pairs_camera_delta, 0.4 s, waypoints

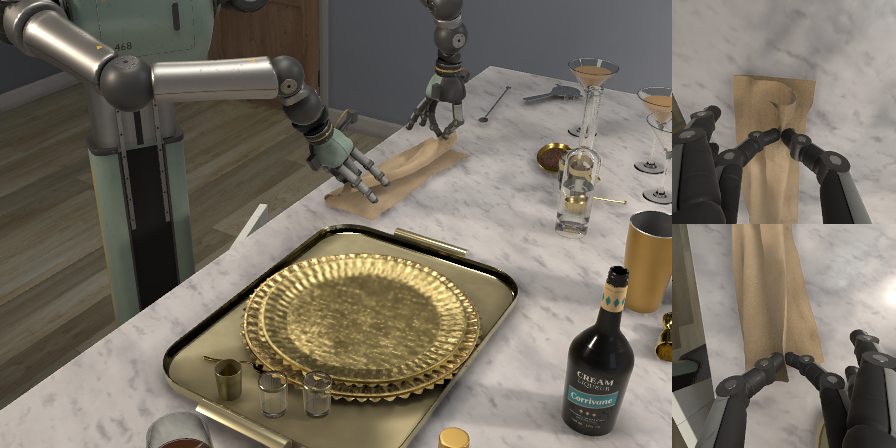R 30 -91 1731, 40 59 70, 73 25 -64, 0, tips 0 -8 145, 23 80 144, 0 7 147, -23 80 144. L 257 -219 1942, 0 87 50, 75 33 -57, 0, tips 0 6 145, 23 -77 145, 0 -12 146, -23 -84 142. Camera 861, 0 -86 -50

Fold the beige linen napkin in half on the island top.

R: position x=-7 y=-38 z=-19 rotation rx=-3.1 ry=-9.0 rz=-10.6 thumb thumb_x=+0 thumb_y=+11 thumb_z=-5 index index_x=+0 index_y=-4 index_z=+1 middle middle_x=+0 middle_y=-17 middle_z=-9 ring ring_x=+0 ring_y=-3 ring_z=+1 | L: position x=-21 y=-44 z=-5 rotation rx=+0.3 ry=-6.5 rz=-3.6 thumb thumb_x=+0 thumb_y=-20 thumb_z=-12 index index_x=+0 index_y=+0 index_z=+0 middle middle_x=+0 middle_y=+32 middle_z=-18 ring ring_x=+0 ring_y=+4 ring_z=+1
